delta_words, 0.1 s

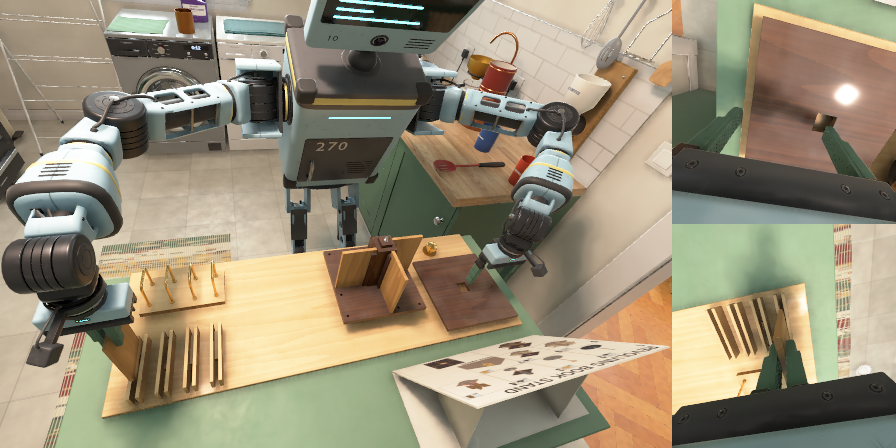R -313 571 250, 0 100 -1, -96 0 -29, 7. L 518 677 534, 0 100 0, -97 0 -25, 104. Base. Camera 749, 9 70 71, 99 -13 0

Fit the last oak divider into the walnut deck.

R right 5 up 15 away 4 ccw 8 close 7 L right 0 B500500500
